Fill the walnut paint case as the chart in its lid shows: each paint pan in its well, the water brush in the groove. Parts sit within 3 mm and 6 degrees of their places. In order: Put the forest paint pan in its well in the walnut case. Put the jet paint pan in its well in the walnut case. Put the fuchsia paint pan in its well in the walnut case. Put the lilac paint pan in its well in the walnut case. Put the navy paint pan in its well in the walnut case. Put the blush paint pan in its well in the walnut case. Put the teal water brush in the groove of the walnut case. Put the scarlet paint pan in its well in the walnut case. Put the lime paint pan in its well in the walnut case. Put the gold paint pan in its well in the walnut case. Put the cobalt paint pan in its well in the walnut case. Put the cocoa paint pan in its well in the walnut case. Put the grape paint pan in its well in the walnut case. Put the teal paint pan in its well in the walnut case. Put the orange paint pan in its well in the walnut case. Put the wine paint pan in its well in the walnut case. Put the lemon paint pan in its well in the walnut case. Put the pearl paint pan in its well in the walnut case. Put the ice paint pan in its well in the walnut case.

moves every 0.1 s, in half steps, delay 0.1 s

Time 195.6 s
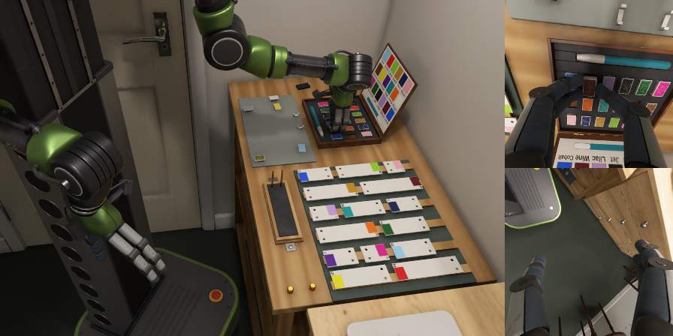C546 R449671356532593483582464456126t500425646i512574647m488574647e372605400 L567711503500600500485500599015t500517645i512485647m488485647e489629474

L502512501
L502514501500498500500
L502512501
L500508500
hold
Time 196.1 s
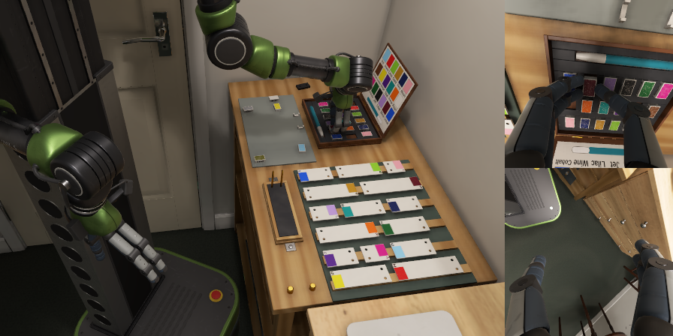C546 R449671356532593483582464456126t500425646i512574647m488574647e372605400 L568713503500600500484500599015t500517645i512485647m488485647e490628474

hold
hold
Lt500496499i500504499m500504499
L498498499t500499500i500501500m500501500
L498496499t500501500i500499500m500499500
Lt500502500i500498500m500498500
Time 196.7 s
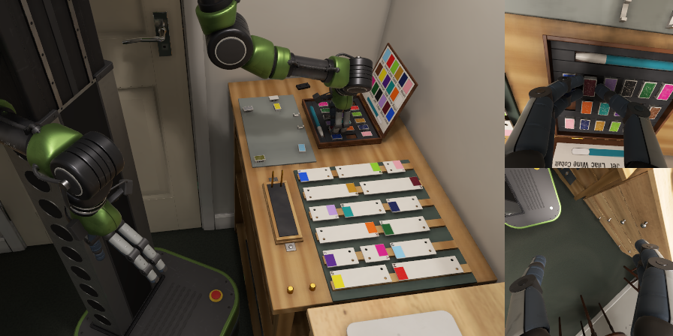C546 R449671356532593483582464456126t500425646i512574647m488574647e372605400 L568714503500600500484500599016t500518646i512485647m488484647e491628474

Lt500503500i500496500m500497500
Lt500503500m500496500
Lt500502500i500497500
hold
Lt500501500i500498500m500498500
Li500498500
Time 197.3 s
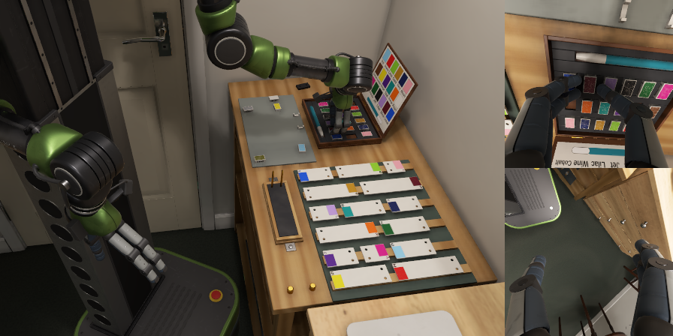C546 R449671356532593483582464456126t500425646i512574647m488574647e372605400 L568713503500600500484500599023t500520645i512481647m488481647e490628474

Lm500498500
L498496499i500498500
L497492501t500502500
L496482503501498498500t500501500
L491474504501492498500
L477472515500476500500i500501500
L461472525500458500500m500501500
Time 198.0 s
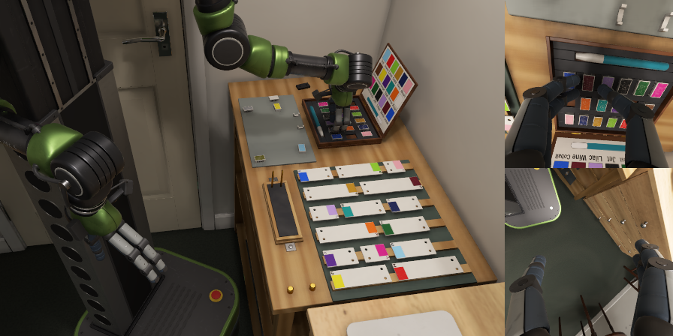C546 R449671356531593483582464456126t500425646i512574647m488574647e372605400 L567710503500600500481500598025t500522645i512479647m488479647e489629474

L446478536500440500500
L437482540500430500500
L434488543500424500500
L433492545499422502500
L431496544499420502500
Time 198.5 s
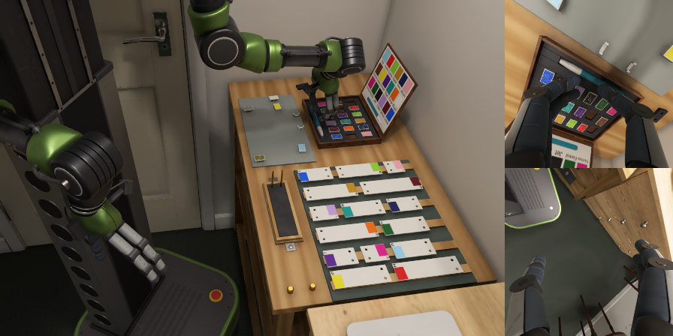C546 R449671356532593483582464456126t500425646i512574647m488574647e372605400 L555706511501600500439500579024t500522645i512480647m488480647e485629475

L431498544499420502500
L431500544500420500500
L430502545500422500500
L430506545500422500500
L430510545501424498500
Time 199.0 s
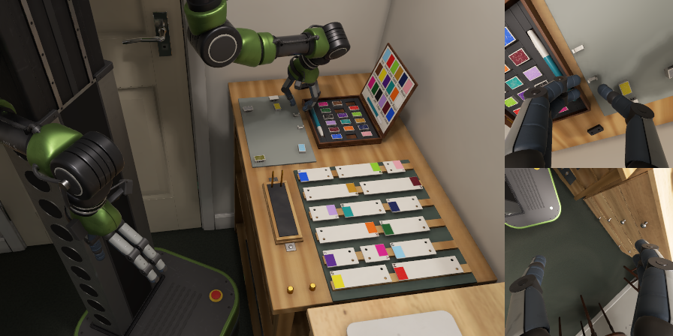C546 R449671357532593483582464456126t500425646i512574647m488574647e372605400 L540706521501600500405501531024t500522645i512480647m488480647e483630477

L434514543503430499500
L438516538503438499500
L452518529500454500500
L465518520499470502500
L481514511
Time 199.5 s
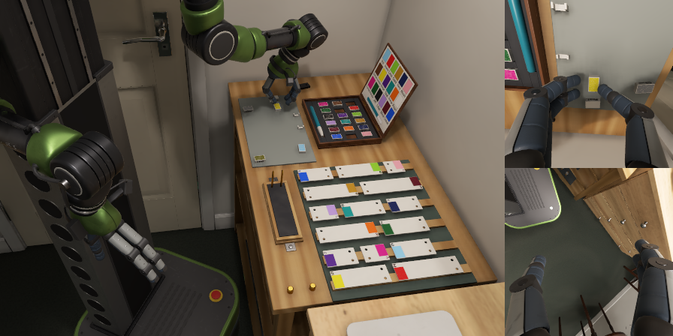C546 R449671357532593483582464456126t500425646i512574647m488574647e372605400 L528710529502600501401502485024t500522645i512480647m488480647e480630479

L493506505
L497502501500498500500
L500498500
hold
hold
hold
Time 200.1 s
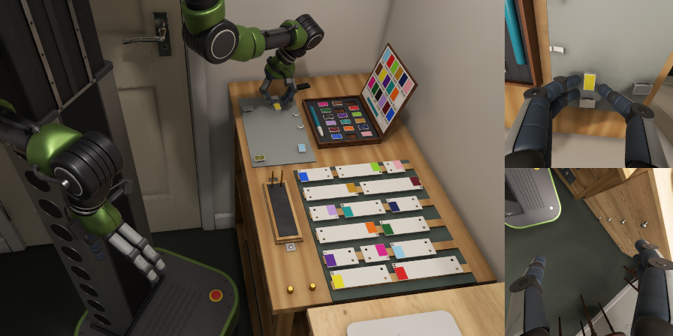C546 R449671357532593483582464456126t500425646i512574647m488574647e372605400 L526711531501600500402501481024t500522645i512480647m488480647e480630480

L501510498499500502500
L499520497
L499526497
L499524497
hold
hold
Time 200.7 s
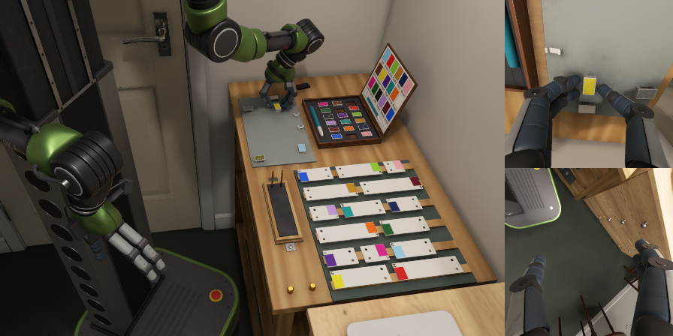C546 R449671357532593483582464456126t500425646i512574647m488574647e372605400 L526715530500600500402500481024t500522645i512480647m488480647e482629481

L498502499
L498500499
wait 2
Lt500495500i500505500m500505500
hold
Lt500495500i500505500m500505500
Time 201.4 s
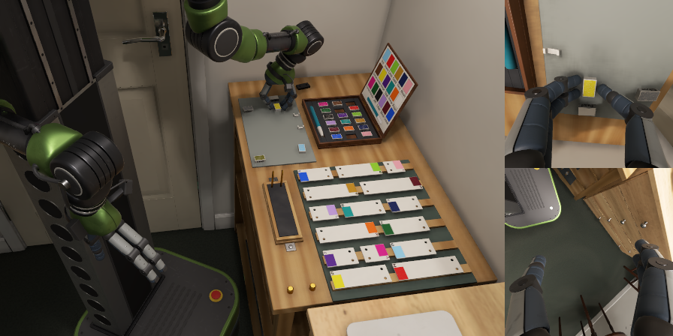C546 R449671357532593483582464456126t500425646i512574647m488574647e372605400 L526716530500600500402500481020t500520645i512482647m488482647e482629482

Lt500497499i500502499m500503499
Lt500495498i500504498m500504498
hold
L500490500t500495498i500504499m500504499
L500470500501500498500
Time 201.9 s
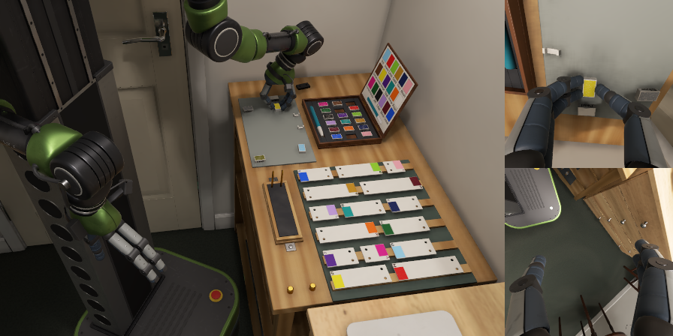C546 R449671357532593483582464456126t500425646i512574647m488574647e372605400 L526716530500600500402500481015t500517645i512485646m488485646e482629482

L504460497502504496500
L511466496504510497500
L522476496503522499500
L539482497502536501500
L555486497499552502500
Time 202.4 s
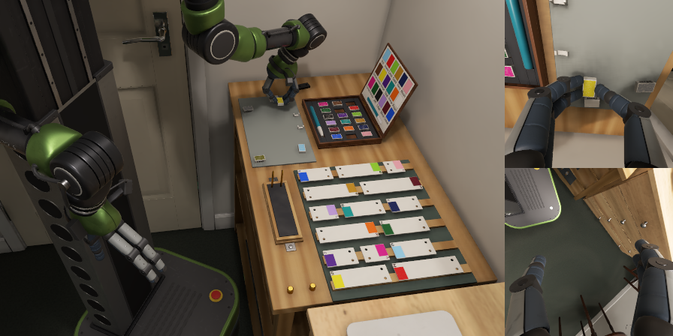C546 R449671357532593483582464456126t500425646i512574647m488574647e372605400 L529710530502600501401502489015t500517645i512484646m488484647e480630480

L567488496499564502500
L574492495499574502500
L577492494502576501500
L575496493502578501500
L575496493500578500500
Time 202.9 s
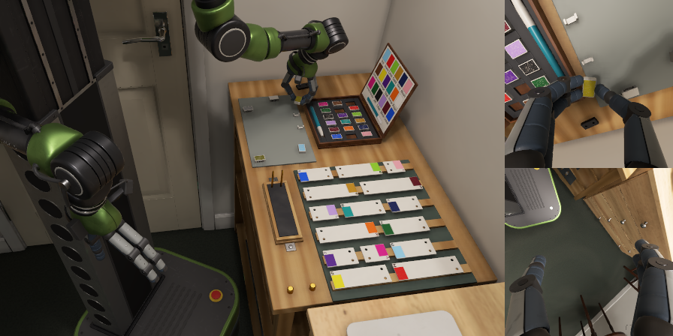C546 R449671357532593483582464456126t500425646i512574647m488574647e372605400 L544708530501600500407500538015t500517645i512484646m488484647e487628481

L575498493500578500500
L577498494500578500500
L577502494500576500500
L577504494500576500500
L577506494501574498500
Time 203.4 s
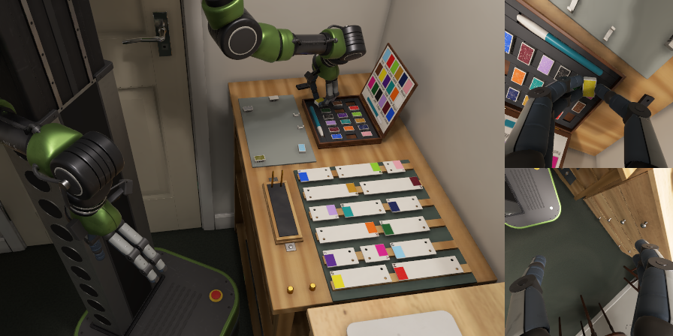C546 R449671357532593483582464456126t500425646i512574647m488574647e372605400 L560708528500600500443500582015t500517645i512484646m488484647e494627482

L572508494501568498500
L561508495501554498500
L545510496500538500500
L529508497500522500500
hold
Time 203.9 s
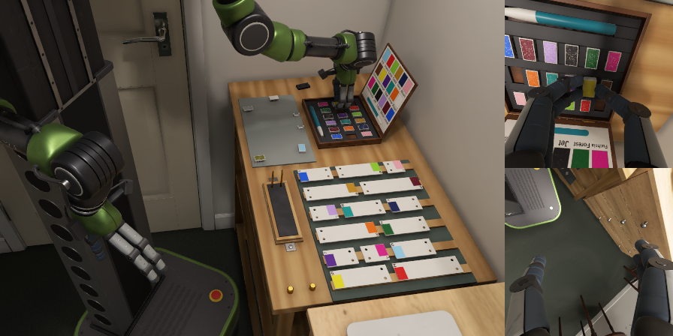C546 R449671357532593483582464456126t500425646i512574647m488574647e372605400 L574710527499600500482500598015t500517645i512484646m488484647e501624482

hold
hold
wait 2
L498506499
L499512502501500498500
L499516502
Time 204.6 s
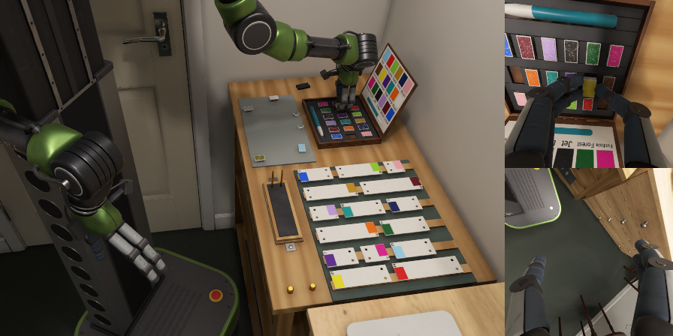C546 R449671357532593483582464456126t500425646i512574647m488574647e372605400 L575711527500600500485500599015t500517645i512484646m488484647e502624483

L497512501
L498508499
hold
hold
hold
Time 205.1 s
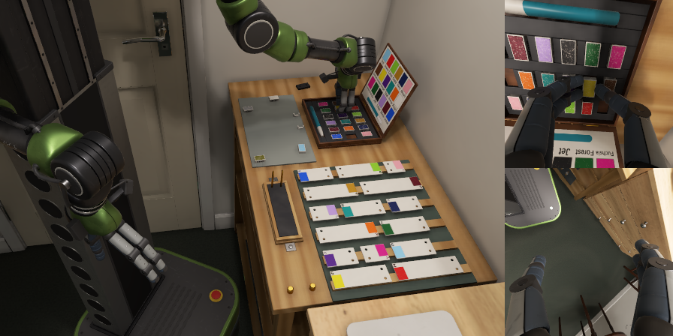C546 R449671357532593483582464456126t500425646i512574647m488574647e372605400 L575714528500600500485500599015t500517645i512484646m488485647e503623483

L498498499t500498499i500502499m500502499
L498496499t500499500i500500501m500500501
Lt500501500i500498500m500498500
Lt500503500i500497500m500497500
hold
hold
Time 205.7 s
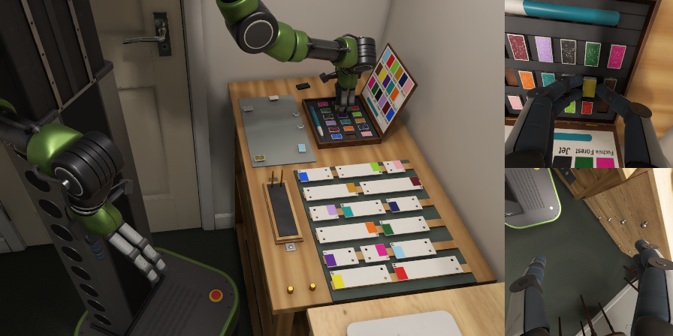C546 R449671357531593483583464456126t500425646i512574647m488574647e372605400 L575714528500600500485500599018t500519645i512483647m488483647e503624483

Li500498500
Lm500498500
L498498499i500498500
L498494499
L496486500
L494478499m500498500
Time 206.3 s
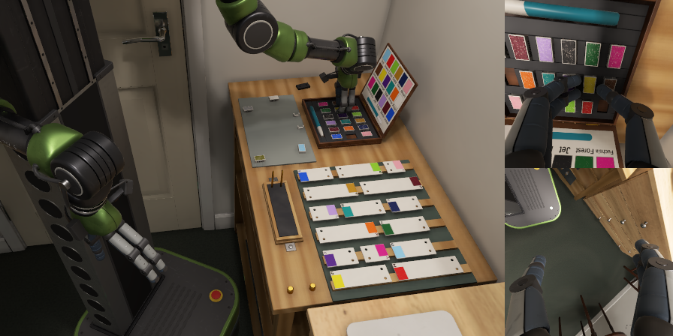C546 R449671357531593483583464456126t500425646i512574647m488574647e372605400 L575713528500600500485500599022t500520645i512480646m488481647e503624483

L476472504m500499500
L449468512500498500500
L419472522500496500500t500501501
L393478529
L378486533500496500500
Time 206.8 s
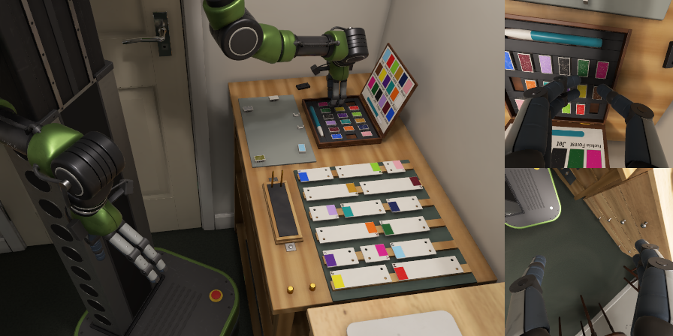C546 R450671357531593483583464456126t500425646i512574647m488574647e372605400 L566708530500600500484500599024t500521645i512480646m488480647e494627481

L371492534500496500500
L371498534500494500500
L371504534
L379512531502496501500
L390518527502496501500
